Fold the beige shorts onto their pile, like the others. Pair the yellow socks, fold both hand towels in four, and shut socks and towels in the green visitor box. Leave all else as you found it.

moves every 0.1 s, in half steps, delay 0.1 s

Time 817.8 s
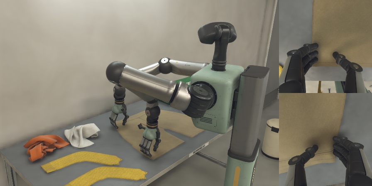C519 R471696654500600500413500450040t500470645i523528646m500528647r477528647e542598654 L518696574500600500575500566039t500529645i523472647m500472647r477472646e477576535

Li500499500
R506504500t500506498i500497499m500496499r500496499 L504504501501500499500t500495499i500502499m500503499r500503499
R507504501t500515495i500492498m500492498r500492498 Lt500487496i500506498m500507498r500507498
R507504501t500523492i500488497m500488497r500487497 L506502503t500478493i500511497m500512497r500511497
R507504501t500523491i500488497m500488497r500488497 L506502503t500477491i500513497m500513497r500512497
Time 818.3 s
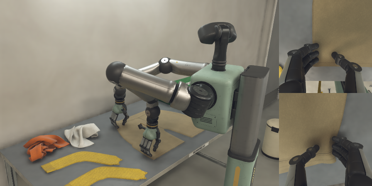C519 R471696654500600500413500450024t500481642i523522645m500522645r477522645e542597654 L518696574500600500575500566024t500520642i523477645m500478645r477478645e477577535

Rt500517494i500489498m500490498r500489498 L506502503t500482493i500511498m500511498r500511498
R507500501t500511497i500491499m500491499r500492499 L506500503t500488496i500509499m500509498r500509499
R509500503t500503501i500495500m500495500 L506500503t500496501i500505500m500505500
R507502504t500500503 L506502503t500516509i500495504m500495504r500494504
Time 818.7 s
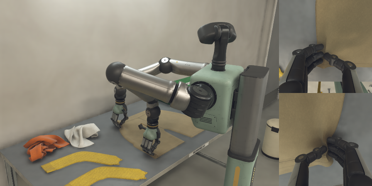C519 R472696654500600500413500450000t500496637i523511643m500513644r477512643e543597656 L519697574500600501575499566000t500503637i523488643m500488643r477489643e477577536

R506502503t500498503i500499501m500498501r500499501 L504502504t500512507i500495503m500496503r500494503
R506504503t500497503i500500501 L504504504t500505504i500498502m500499502r500498502
R506504503t500497503i500500502 L503506503t500496499i500502500m500502500r500501500
R509506503t500500501i500499501m500498500r500498500 L503504503t500490496i500504499m500505499r500504499
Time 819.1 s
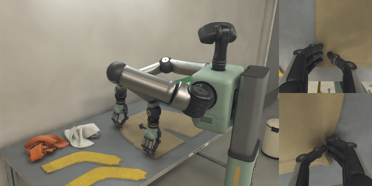C519 R473696655499600500413499450001t500493641i523511644m500512644r477511644e543597656 L519696575500600501575500566007t500512643i523486645m500486645r477486645e478577537

R509506503t500500501 L503504503t500489495i500506498m500506498r500505499
R509506503t500506498i500496500m500495500r500496500 L506504503t500486493i500508497m500508497r500507498
R509506503m500495499r500495499 L506502503t500490495i500506498m500506498
R509504503t500512494i500492498m500491498r500492498 L504502504t500489495i500506498m500507498r500506498
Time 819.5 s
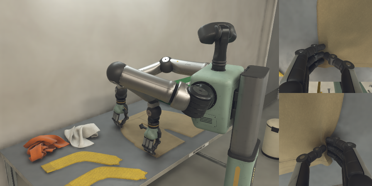C519 R473696655499600499413499450000t500494641i523509644m500511645r477509645e544597658 L520697576500600501575500566000t500502639i523493643m500490644r477492643e478577538

R510504504t500513493m500490497r500492497 L504502504t500490495i500505499m500508498r500505499
Rt500515492i500493497m500489496r500493497 Lt500494498i500501500m500507499r500502500
R509506503t500515492i500495498m500487496r500494498 L504502501t500510506i500494504m500498502r500494504
Ri500496499 L504504501t500507506i500496504m500501502r500497504
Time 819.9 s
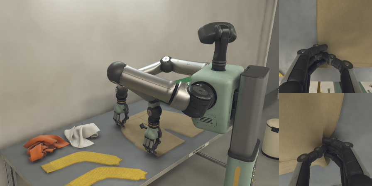C519 R474696656499600500413499450000t500496641i523502642m500512645r477502642e544597659 L520696576500600501575500566000t500502640i523495643m500489645r477495643e478577538

L503504503t500505505
Rt500514492m500485496r500497499 L501504501t500501503i500501502r500501502
R506506500t500514492i500498499r500497499 Lt500499501i500502501m500503501r500502501
Rm500484495 Lt500498501i500503501m500503501r500503501
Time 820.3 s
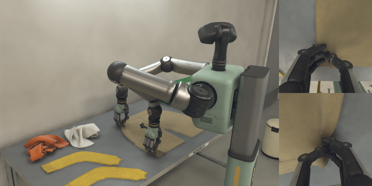C519 R474696656499600500413499450000t500499640i523500642m500512646r477500642e545596659 L520696576500600501575500566000t500506644i523494646m500490646r477494646e478577539

Rr500497499 L501504501t500497501i500504501m500504501r500503501
R504506501i500498500m500485495r500497499 Lt500497501i500504501m500504501r500503501
Rt500509495 Lt500497500i500504500m500505500r500504500
Ri500498500 Lm500506500
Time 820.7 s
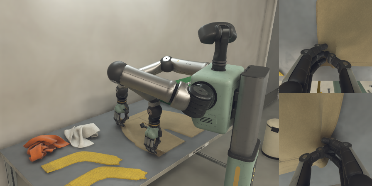C519 R474696656499600500413499450000t500502638i523499642m500511647r477498642e545596659 L520696576500600501575499566000t500505646i523498647m500492648r477498647e478577539

Rt500510495i500498499m500484494 L501506499m500507499
Ri500498499 Lt500495498i500503499m500504498r500502499
Rr500498500 Lt500485492i500508496m500509495r500506497
Ri500498499 Lt500477486i500512494m500514493r500511494
Rt500510494m500483493 Lt500475484i500512494m500517493r500511494
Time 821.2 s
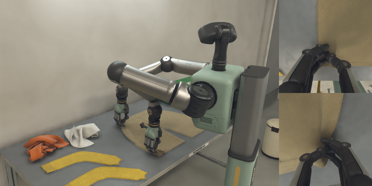C519 R474696656499600500413499450000t500503639i523498642m500512647r477498642e545596659 L521696576500600501575499566000t500503645i523503645m500491647r477502645e478577538

Rr500498499 Li500507496m500518493
Ri500498500r500498499
Lr500501500
hold
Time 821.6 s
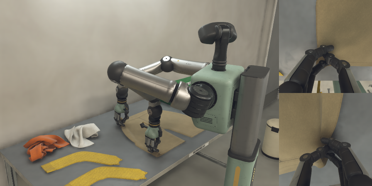C519 R474696656499600500413499450000t500503639i523497642m500512647r477497642e545596659 L521696577500600501575499566000t500500643i523512640m500489648r477511641e478577539

Ri500498499m500482493r500498499
L499506499
R506504500 L499502499
R506502500 L500496497t500481488i500499501m500517493r500499501
R504496501 L500490497t500491494i500492504m500513495r500492503
R506490503t500511494 L501486499t500502500i500487506m500510497r500488505
R509486503 L503486500t500511502i500483505m500505498r500482505
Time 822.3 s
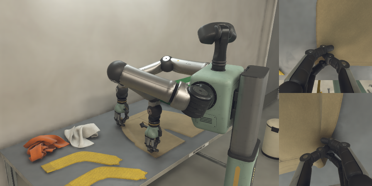C519 R474695656500600500413500450000t500503639i523496642m500512647r477496642e545596660 L520694576500600501575499566000t500499643i523509642m500488648r477508642e478575538

R509482503 L503488500t500506501i500489503m500507498r500490503
R507480504m500481492r500498499 Lt500507501i500490502m500502499r500491502
R506482503t500511493 Lt500502500i500495501m500502499r500497501
R506486503i500498499 L500500500499500501500t500505500i500494500m500498499r500495500
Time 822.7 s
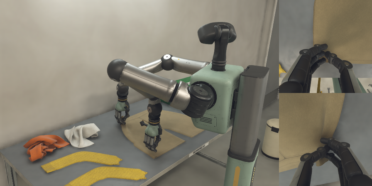C519 R476692657500600500413500450000t500503639i523496641m500512648r477495641e546593661 L520693577500600501575499566000t500508645i523495646m500491647r477494646e478574537

R506488503i500498500r500499500 Lt500502500i500497500m500499499r500497500
R504488501 Lt500505500i500495500m500496500r500495500
L504498501t500502500i500498500m500498500r500498500
R503496500m500480492r500499500 L504498501499500501500t500505500i500495500m500495500r500495500
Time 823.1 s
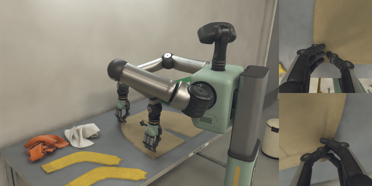C519 R476689658500600500413500450000t500504639i523494641m500512648r477494641e547592662 L520693577500600500575500566004t500511645i523490646m500490647r477490646e479574538

Lt500503500i500498500m500498500r500498500
L501500501t500505500i500495500m500495500r500495500
Rt500512493 L501500501t500502500i500498500m500498500r500498500
L503500503499500501500t500505500i500495500m500495500r500495500
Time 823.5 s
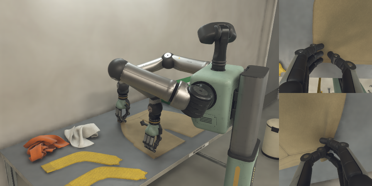C519 R476689658500600500413500450000t500503639i523494641m500512648r477494641e547592662 L520693577499600499575501566012t500515645i523486646m500486647r477486646e479574539

Lt500502500i500498500m500498500r500498500
Ri500499500m500479492r500499500 Lt500505500i500495500m500495500r500495500
L501498501499500501500t500502500i500498500m500498500r500498500
Rt500512492 L503498503t500505500i500495500m500495500r500495500
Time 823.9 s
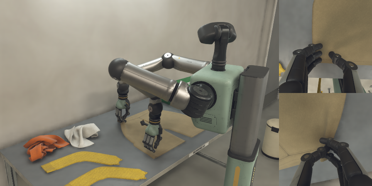C519 R476689658500600500413500450000t500504640i523494641m500513649r477494641e547592662 L520693577498600499575502566019t500519645i523482646m500482647r477482646e480574541

Ri500499499m500478491r500499499 Lt500502500i500498500m500498500r500498500
Rt500513492 Lt500505500i500495500m500496500r500495500
L501500501499500501500t500502500i500498500m500499500r500498500
Rr500499500 Lt500505500i500495500m500496500r500495500
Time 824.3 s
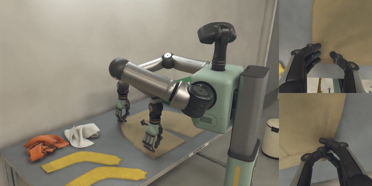C519 R476689658500600500413500450000t500504640i523492640m500512649r477493641e547592662 L521693578498600498575503566026t500523645i523478646m500478647r477478646e480574542

Lt500502500i500499500m500498500r500498500
Lt500505500i500496500m500495500r500495500
L503498500t500502500i500499500m500498500r500499500
Rt500513491i500499500 L501498501499498501500t500505500i500495500m500495500r500496500
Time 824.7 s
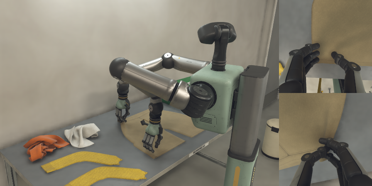C519 R476689658500600500413500450000t500504640i523492640m500512649r477492641e547592662 L521693578497600497575504566034t500526645i523475646m500475647r477475646e480574543

Lt500507500i500493500m500493500r500493500
L503500500t500510500i500490500m500490500r500490500
Lt500512500i500489500m500489500r500489500
Lt500513500i500488500m500488500r500488500
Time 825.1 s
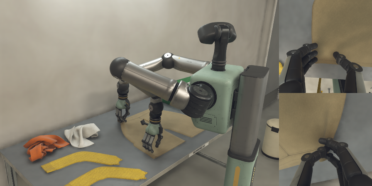C519 R476689658500600500413500450000t500504640i523492640m500512649r477492641e547592662 L521693578497600497574505567048t500533645i523467647m500467647r477467647e481574544

Lt500513500i500488500m500488500r500488500
Lt500511500i500490500m500490500r500490500
Li500493500
hold
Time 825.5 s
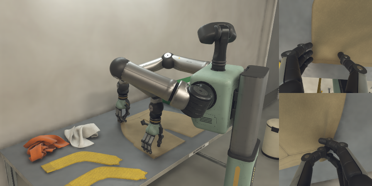C519 R476689658500600500413500450000t500504640i523491640m500513649r477492641e547592662 L521693578497600497574505567074t500546645i523455647m500454647r477454647e481574544

Rt500512492i500501501m500481493
Rt500504497i500506503m500484494r500505502 Lr500499500
Rt500492502i500514505m500492496r500513504
Rt500484505i500517505m500497497r500517505
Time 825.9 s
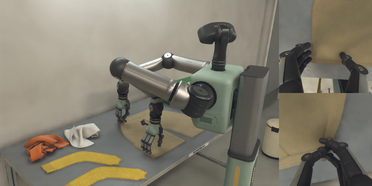C519 R476689658500600500413500450000t500503640i523496643m500512649r477496643e547592662 L521693578497600497574505567079t500549645i523452647m500453647r477453647e481574544

Rt500485505i500514504m500498497r500514504
hold
hold
hold
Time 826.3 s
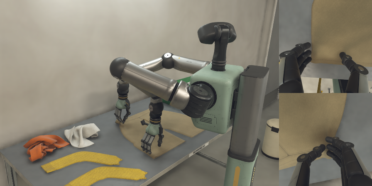C519 R476689658500600500413500450004t500489645i523510647m500510646r477510646e547592662 L521693578497600497574504567079t500549645i523452647m500453647r477452647e481574544

Rt500497500i500502500m500502500r500502500
R504498498t500497500i500503500r500503500
Ri500502500r500502500 Lt500501500m500499500r500499500
R503498497t500496500i500504500m500503500r500504500
Rt500497500i500502500r500502500
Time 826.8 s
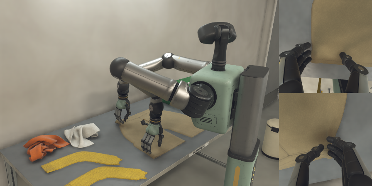C519 R476689658500600500413500450008t500486645i523512647m500512646r477512646e547592662 L521693578497600497574505567080t500549645i523452647m500452647r477452647e481574544

Rt500495500i500505500m500505500r500505500
Rt500498500i500502500m500502500r500502500
R503498497t500495500i500505500m500505500r500505500 L501498499501502499500
R504498496499500501500t500498500i500502500m500502500r500502500 Li500499500m500499500
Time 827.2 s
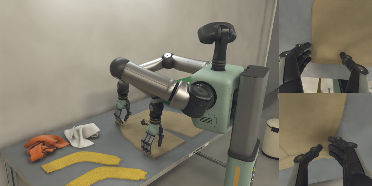C519 R476689657500600500413500450016t500483645i523516647m500516646r477516646e547592662 L521693578497600497575504566080t500550645i523452647m500452647r477452647e481574543

Rt500495500i500505500m500505500r500505500 L501498499500500500500
R504500498t500498500i500502500m500502500r500502500
R503500497t500495500i500505500m500505500r500505500 L501496501
Rt500498500i500502500m500502500r500502500
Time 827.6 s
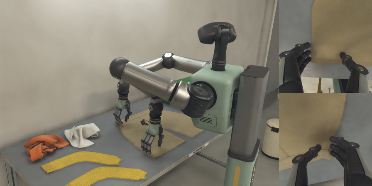C519 R476690657499600499413499450024t500479645i523520647m500520646r477520647e548592663 L521692578497600497575504566081t500550645i523452647m500451647r477452647e481574543

R504498496t500495500i500505500m500505500r500505500 L503498500
Rt500498500i500501500m500502500r500501500 Lt500501500i500499500r500499500
R503498497t500495500i500504500m500504500r500504500
R503498497t500498500i500501500m500501500r500501500
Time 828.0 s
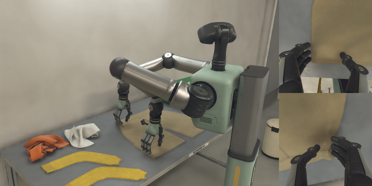C519 R477690656499600499413499450031t500475645i523523647m500524646r477523647e548592663 L521692579497600497575504566081t500550645i523451647m500451647r477451647e481574543

Rt500495500i500505500m500504500r500505500
R503498497t500498500i500502500m500502500r500502500 L503498500501500499500
R503498497t500495500i500505500m500505500r500505500
R504500496500500503500t500498500i500501500m500502500r500501500 Lt500501500m500499500r500499500
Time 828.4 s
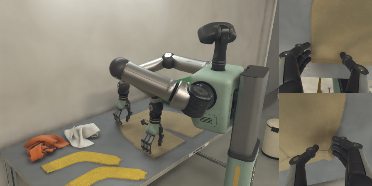C519 R477690656499600499413499450038t500472645i523527647m500527647r477527647e548592663 L521692579498600498575503566081t500550645i523451647m500451647r477451647e480574542

Rt500495500i500504500m500504500r500504500 L501498499
Rt500498500i500501500m500501500r500501500
R503498497t500495500i500505500m500505500r500505500
Rt500498500i500502500m500502500r500502500 L501498499
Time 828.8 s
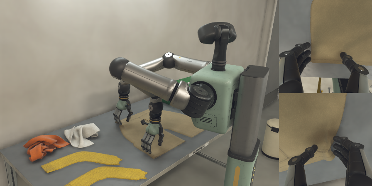C519 R477690655498600499413498450044t500468645i523530647m500530647r477530647e548592664 L521692579498600498575503566082t500551645i523451647m500451647r477451647e480574542

R503498497t500495500i500505500m500505500r500505500
R503498497t500498500i500502500m500501500r500502500 L503496500i500499500
Rt500495500i500505500m500504500r500505500
R503498497t500498500i500502500m500502500r500502500
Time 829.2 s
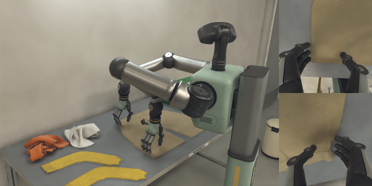C519 R477690655498600499413498450051t500465645i523534647m500533647r477534647e548592664 L521692579498600498575503566082t500551645i523451647m500451647r477451647e480573542

R504500496t500495500i500505500m500505500r500505500
R504500496499502501500t500498500i500501500m500502500r500501500
Rt500495500i500504500m500505500r500504500
R503498500500500500500t500498500i500502500m500502500r500502500 Lt500501500m500499500r500499500
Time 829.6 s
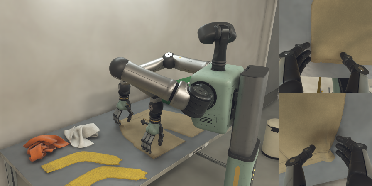C519 R477690655498600499413497451058t500461645i523537647m500537647r477537647e549592665 L521692579498600498575503566082t500551645i523450647m500451647r477451647e480573542

Rt500495500i500505500m500505500r500505500
Rt500498500i500502500m500502500r500502500
Rt500495500i500505500m500505500r500505500
R503498497t500493500i500507500m500507500r500507500
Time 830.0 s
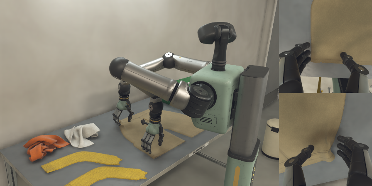C519 R477690655498600499413498451065t500458645i523540647m500541647r477540647e549592664 L521692579498600498575503566084t500551645i523450647m500450647r477450647e480573542

Rt500490500i500510500m500510500r500510500
hold
hold
hold
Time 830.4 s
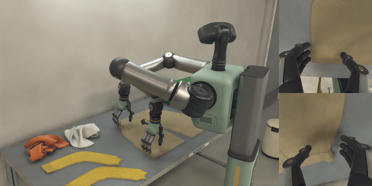C519 R477690654498600499413498451084t500449645i523550647m500550647r477550647e549592664 L521692579498600498575503566084t500551645i523450647m500450647r477450647e480573542

hold
R503498500
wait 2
R503498503500498500500 L503500500
R502500507500496500500 L504500501
R502502516499494501500 L507502504
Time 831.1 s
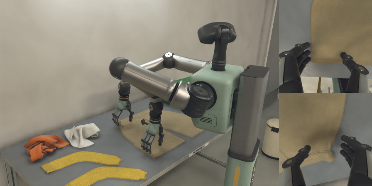C519 R477690655498600499414498449084t500449645i523550647m500550647r477550647e549592664 L521692579498600498575503566084t500551645i523450647m500450647r477450647e480574543

R503502520499492501500 L509504505
R502502524500492500500 L510504507
R501504525501492501500 L510504507
R502504524501492501500 L509504505501500499500
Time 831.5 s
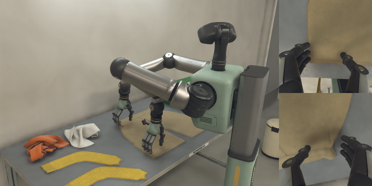C519 R477691660497600498417497444084t500449645i523550647m500550647r477550647e549592665 L523693580498600498575503566084t500551645i523450647m500450647r477450647e481575545

R502502521500494500500 L509504505
R502502516500494500500 L507502504
R503502508500494500500
R503500506 L503500500
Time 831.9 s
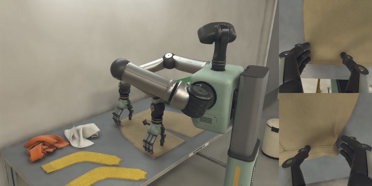C519 R477692664498600498420497441084t500449645i523550647m500550647r477550647e549593666 L524694581499600498575502566084t500551645i523450647m500450647r477450647e481576546

hold
hold
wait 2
R503502497 L501502499
R503506497 L501506499
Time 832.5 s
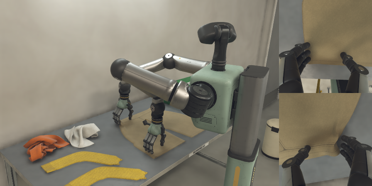C519 R477692664498600498420497440084t500449645i523550647m500550647r477550647e549593666 L524694581499600498575502566084t500551645i523450647m500450647r477450647e481576546

R501508499 L501506499
R501506499 L500504500
R501506499 L501504499
R501506499 L503506500
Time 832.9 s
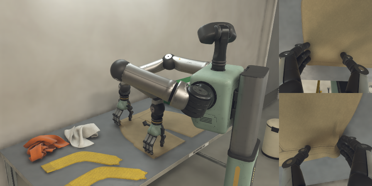C519 R477694664498600498420497440084t500449645i523550647m500550647r477550647e549595665 L524696581499600498575502566084t500551645i523450647m500450647r477450647e481577547

R503506500 L503506500
R503506500 L501506499
R503506500
R503508500t500499500
